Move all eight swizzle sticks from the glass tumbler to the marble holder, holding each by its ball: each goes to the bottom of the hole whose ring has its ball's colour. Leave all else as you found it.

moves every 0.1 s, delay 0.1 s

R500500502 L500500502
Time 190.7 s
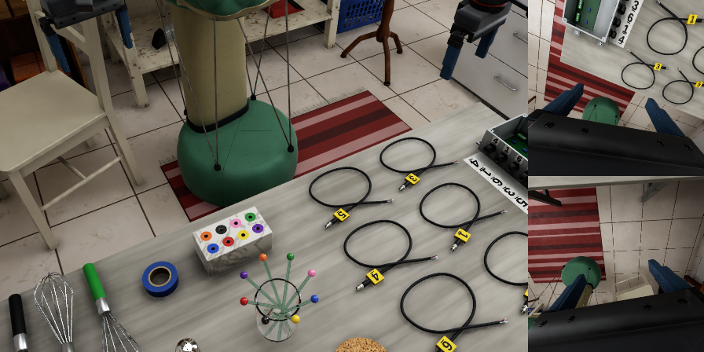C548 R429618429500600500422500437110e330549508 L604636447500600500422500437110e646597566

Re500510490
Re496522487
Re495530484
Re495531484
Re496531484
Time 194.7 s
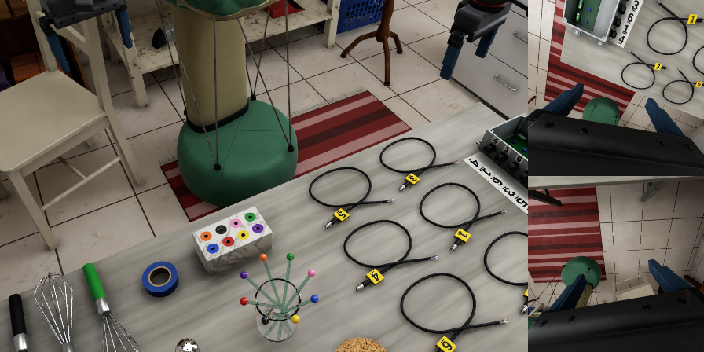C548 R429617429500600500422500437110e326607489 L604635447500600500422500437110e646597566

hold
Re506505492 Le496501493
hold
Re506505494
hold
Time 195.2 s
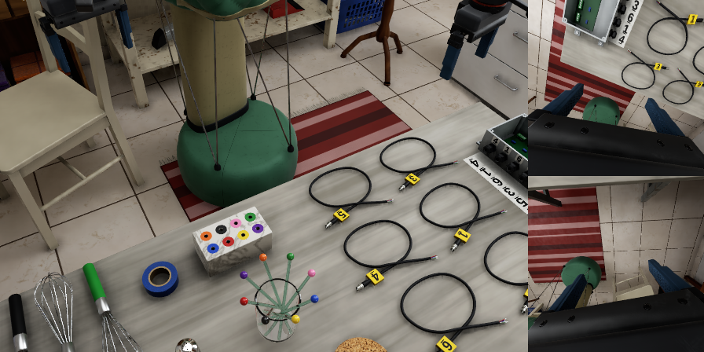C548 R429618429500600500422500437110e327610488 L604635447500600500422500437110e646597566

Re505504494
hold
Re505503494
R501500501500500500460
R508500494500500500460
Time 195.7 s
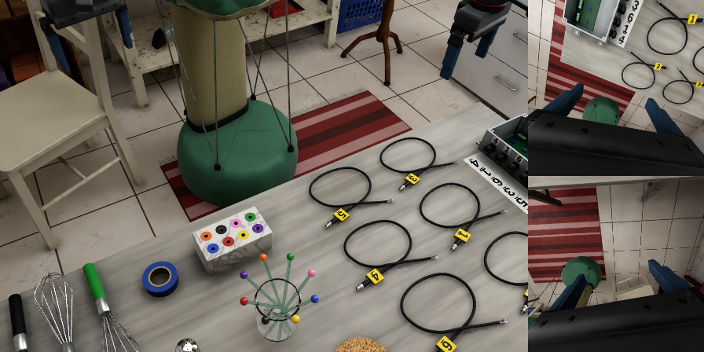C548 R429617429500600500422500437110e328613487 L604635447500600500422500437110e646597566

R518501485500500500460
R530501475499500501460
R537501469499500501460
R541501466499499502460
R541502466498499503468 L500500502
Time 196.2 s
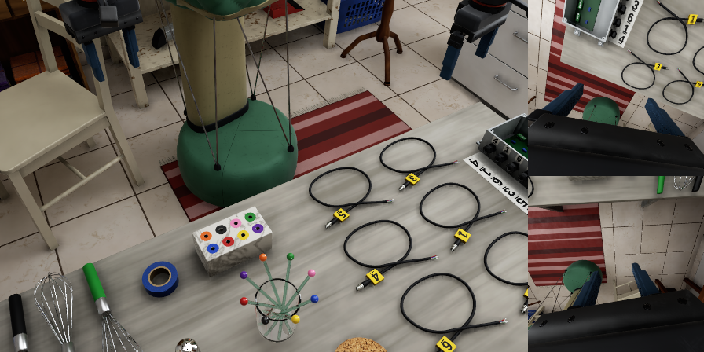C548 R444618414498600500422499437034e339603473 L604636447500600500422500437110e646597566

R541503466497499504500e542471464
R540503466497499504500e542471467
R540502465497499504500e545471468
R541504465497499504500
R540505466497499504500
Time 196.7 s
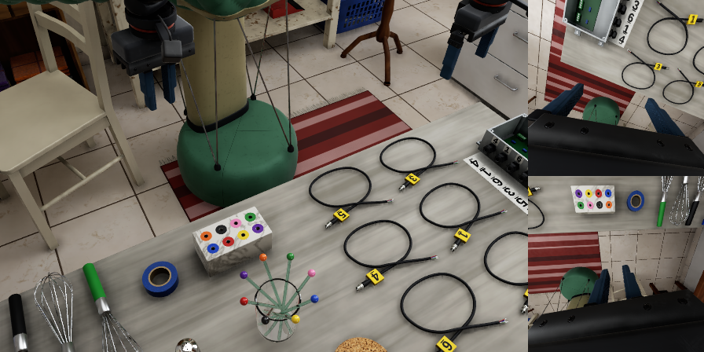C548 R465620394490599497424490436024e360589455 L604635448500600500422500437110e646597567

R540506466497499504500
R541506465497499504500
R540506465497499504500e556483476
R539507466497499503500e555486479
R540507466497499503500e559488480
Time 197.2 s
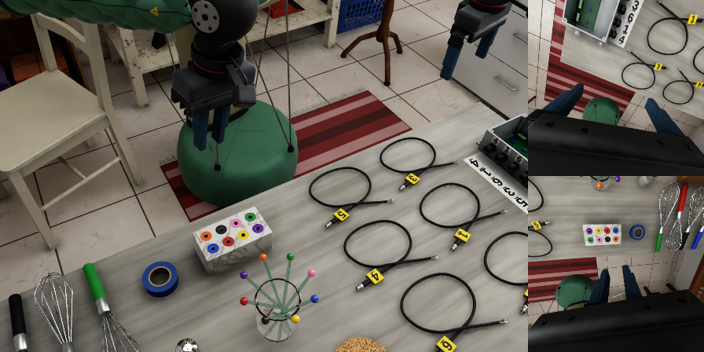C548 R486624375483598493426483435024e385581443 L604636447500600500422500437110e646597567

R540508466497499504500e563490481
R539508466496499504500e563495483
R540510466497499504500e567497485
R539511466497499504500e568499488
R539510466497499504500e572502490
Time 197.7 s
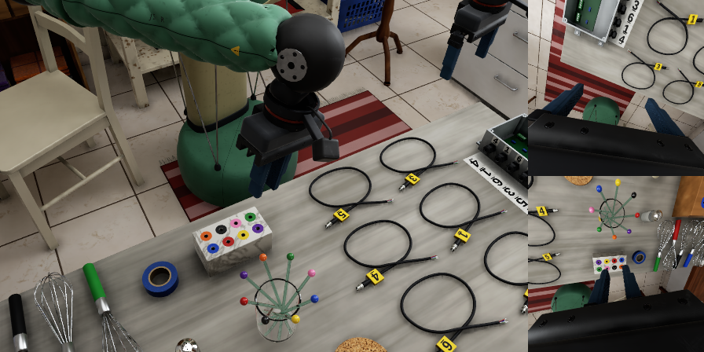C548 R506629355475596489429474435024e415578434 L604636447500600500422500437110e646597567

R540510466497499504500e576506493
R539512467497498504500e578510496
R539512467496498504500e581513500
R533510472497499503500e577515503
R525508479498499502500
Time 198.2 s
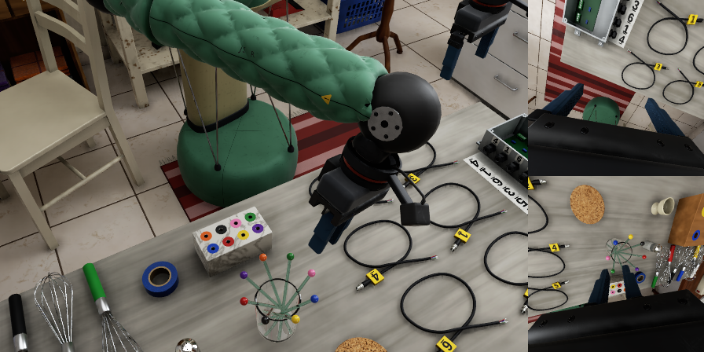C548 R527635337469594485432467434024e450581432 L605636447500600500422500437110e646597567

R513505488498500501500
hold
hold
L499500501
hold
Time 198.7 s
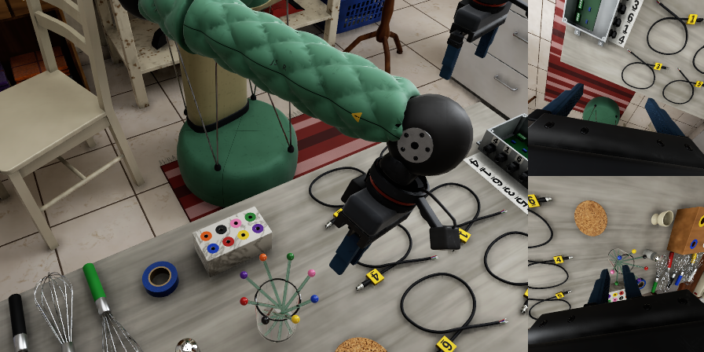C548 R530636333468593484432466435024e456583433 L604635448500600500422500437110e646597567

L501501501
R497506500
R489520497499499500500 L500500502
R482533494498499500500
R479540493e501523497
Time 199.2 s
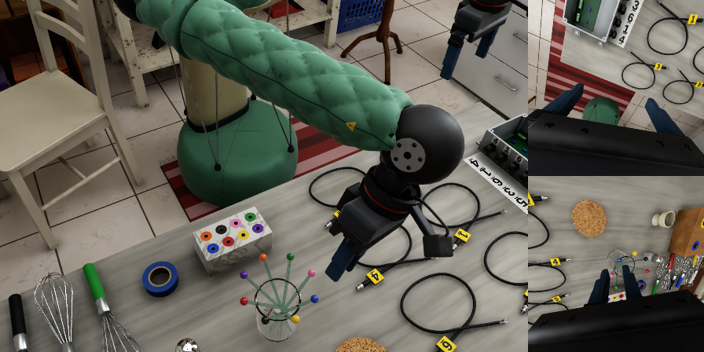C548 R526644331468593483433465435024e453586432 L604636448500600500422500437110e646597566

R483535494499500500500e505520499
R490524497e511516500
R494513499499500500476
R498506500
R498502501
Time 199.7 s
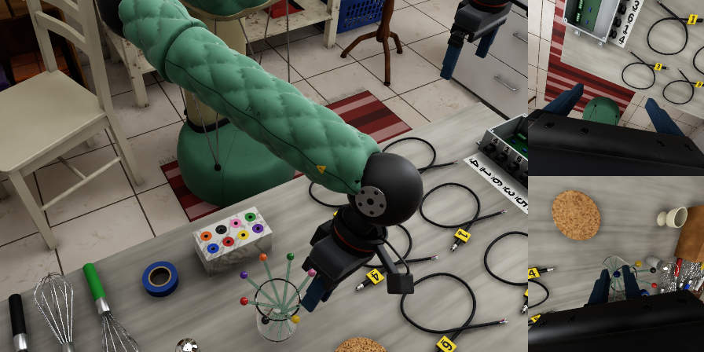C548 R521656329468593481433464435013e449591431 L605636448500600500422500437110e646597567

hold
hold
hold
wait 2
R500488502499500494500
R501474502498500487500
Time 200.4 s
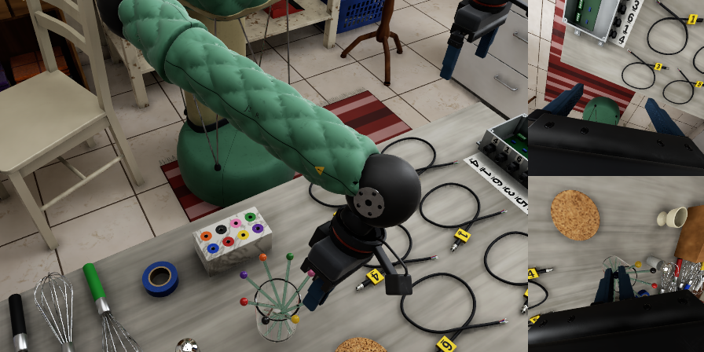C548 R521656329468593481433464435010e447590431 L604636447500600500422500437110e646597567

R500458501497500483500
R501450502497500483500e481487502 L499499502
R501446502497500485500e488485502
R502445502497500488500e495486502
R501452501498500491500e502488502 L501501501
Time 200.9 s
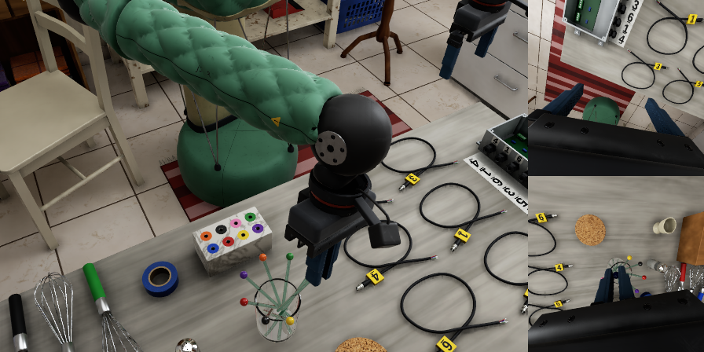C548 R521632329495597475425480437010e431582432 L604635448500600500422500437110e646597567

R501462501499500494500
R500478501500500497500
R500491502
hold
hold
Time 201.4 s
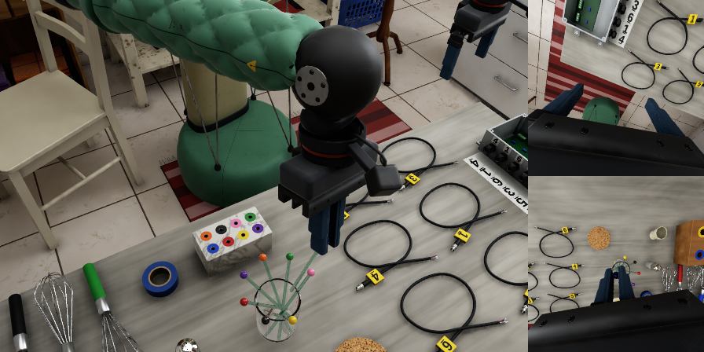C548 R521619328502597474424485437010e429578433 L604636447500600500422500437110e646597566

hold
R500499502
R500499503
R500499504
hold
hold
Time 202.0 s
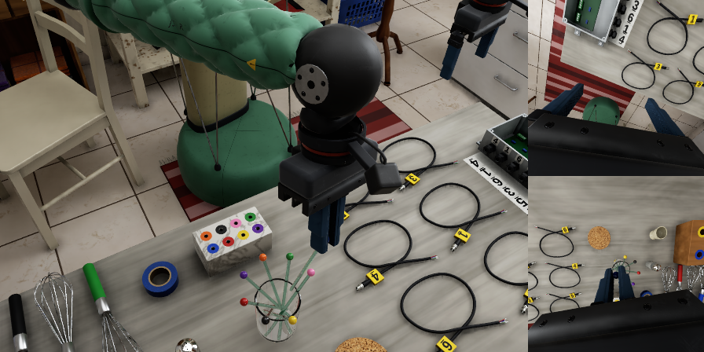C548 R521619329502597474424485437010e429578433 L604635447500600500422500437110e646597567

R490495510499500498500
R479491519499500495500
R466488527499500493500e453503505
R460489533499500492500e445505508 L499499502
R457492535499500491500e442510511
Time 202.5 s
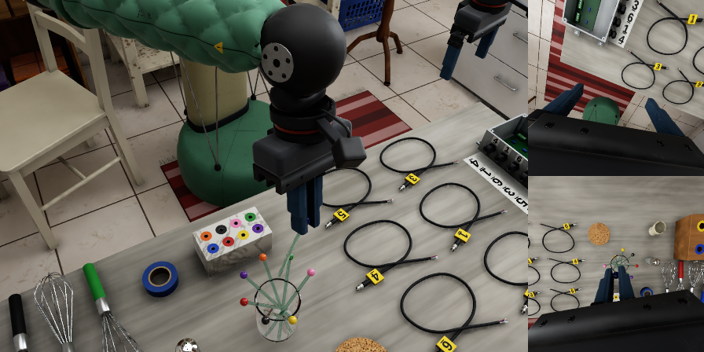C548 R511615337509596472423489437010e405579436 L604635447500600500422500437110e646597567

R457498535500500492500e443515514
R456500536500500492500e443516517
R458502535499500492500e446517519 L501501501
R458510534500500494500e451518520
R463518531500499497500
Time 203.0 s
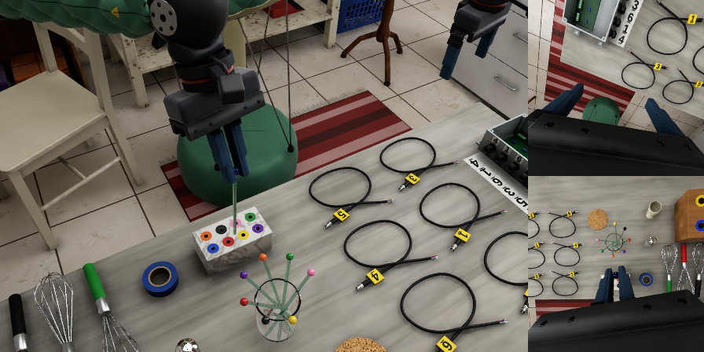C548 R490615356523592469422499438010e372588448 L604636447500600500422500437110e646597567

R477525520
R492528508
R500519502501500500500
L501501501
hold
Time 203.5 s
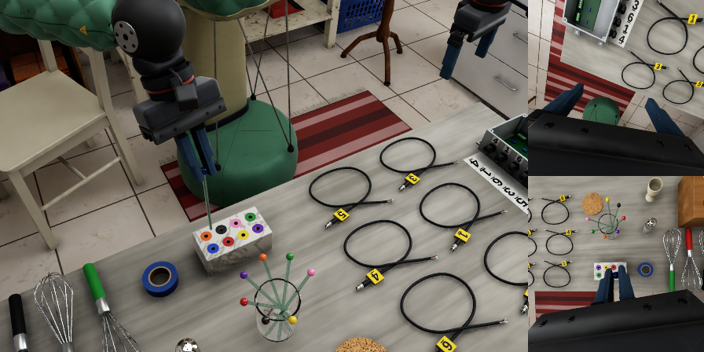C548 R482626362525592470422501437010e365593452 L604636447500600500422500437110e646597566

R499498503
hold
R500500502 L500500501
R500501501
L500501501
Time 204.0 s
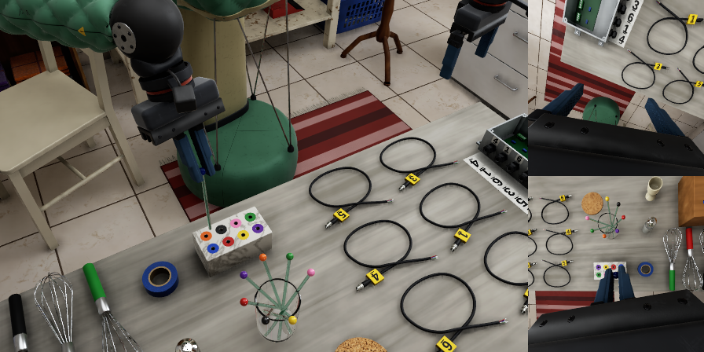C548 R481625363525592470422501437010e364593452 L604635447500600500422500437110e646597566

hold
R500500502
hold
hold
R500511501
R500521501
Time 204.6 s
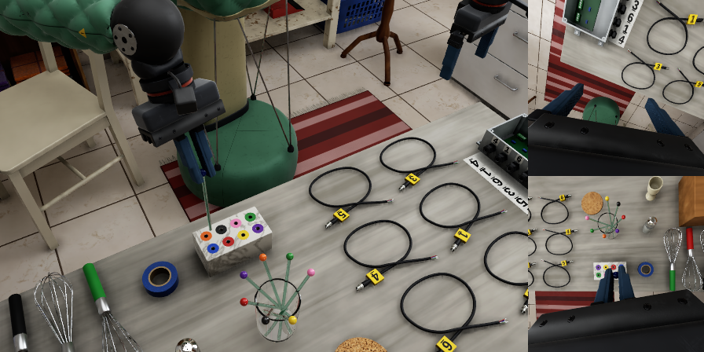C548 R481626363525592470422501437010e364593452 L604636447500600500422500437110e646597566

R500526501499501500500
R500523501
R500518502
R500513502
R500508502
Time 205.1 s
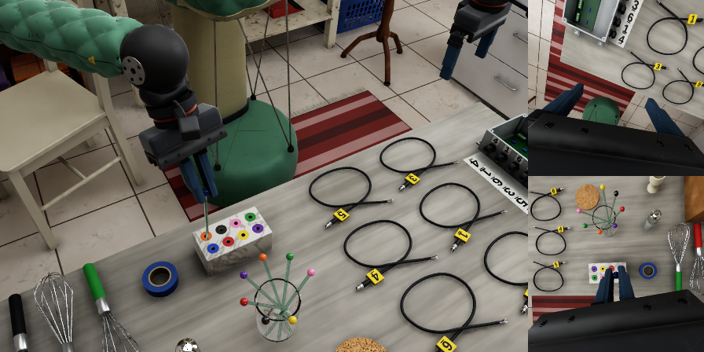C548 R481638362525592469422500438010e363596452 L604636447500600500422500437110e646597566

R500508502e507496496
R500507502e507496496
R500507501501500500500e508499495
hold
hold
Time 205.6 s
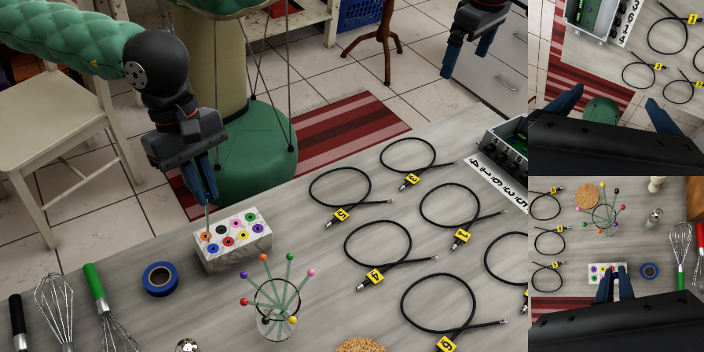C548 R481639363526591469422501438010e363596453 L604635448500600500422500437110e646597566

R499494501500500500500
R499481501499500499500
R500472501496500495500
R501473503493500493500
R500483503
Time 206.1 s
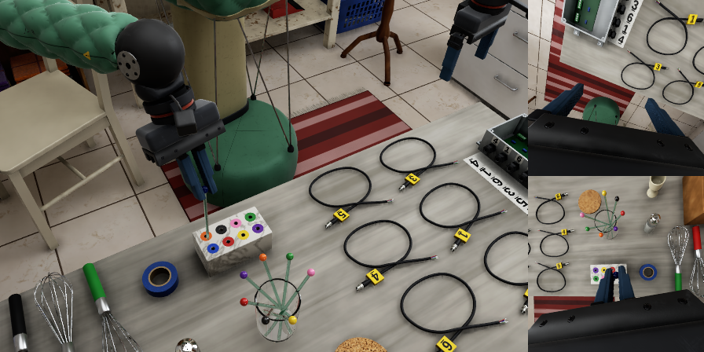C548 R481631362529589466422502438010e360596455 L604636447500600500422500437110e646597566

R500494502498499498500
R501500501
hold
hold
hold
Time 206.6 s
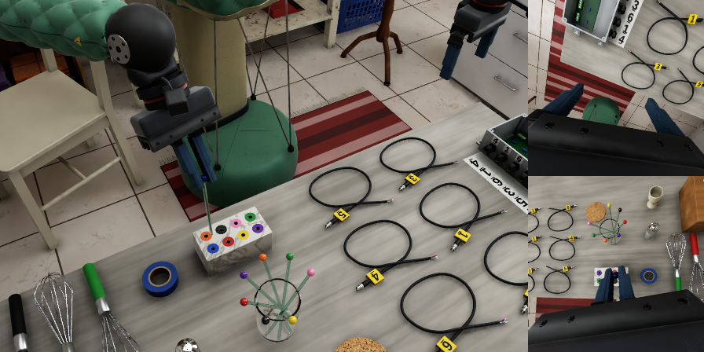C548 R481629362532587463422502437010e360596455 L604636447500600500422500437110e646597566

hold
R500499502
hold
hold
R500512501
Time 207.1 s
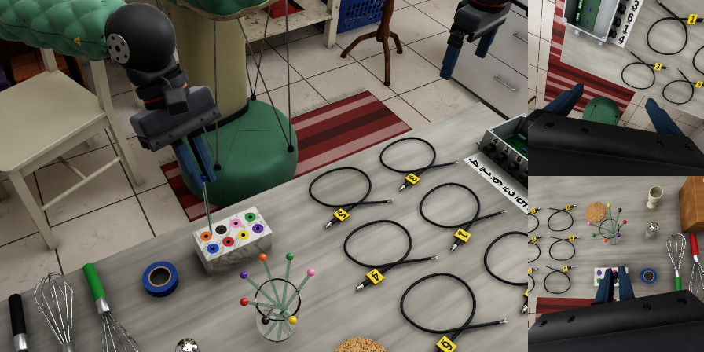C548 R481628362532587463422502437010e360596455 L604636447500600500422500437110e646597566

R500523501
R500524501
R500516501
R500513501
R499510502
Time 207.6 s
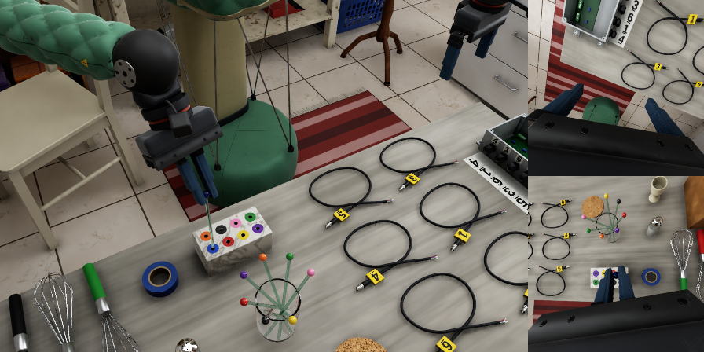C548 R481638362532587463422502437010e359598455 L604636447500600500422500437110e646597566

R499506502
hold
hold
hold
R501511501e508497495
R500522501
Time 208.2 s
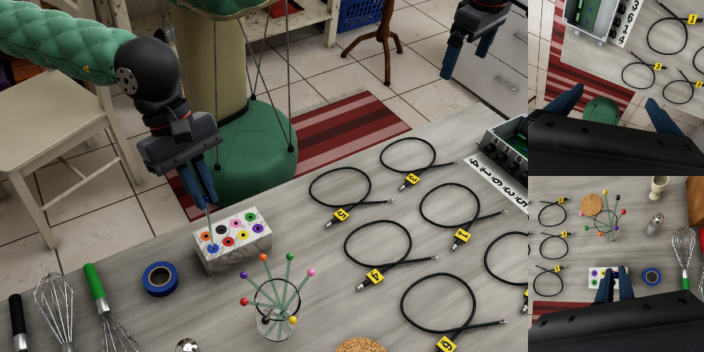C548 R481640362532587463422502437010e359598455 L604636447500600500422500437110e646597566

R500524501
R500519502
R500509502 L500500502
hold
hold
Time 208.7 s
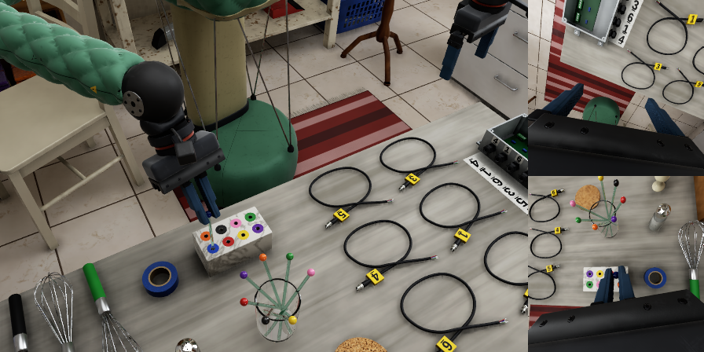C548 R481649362533587463422502437010e359600455 L604635447500600500422500437110e646597567

hold
R500501501500501500510
R500501501500501500506
hold
hold
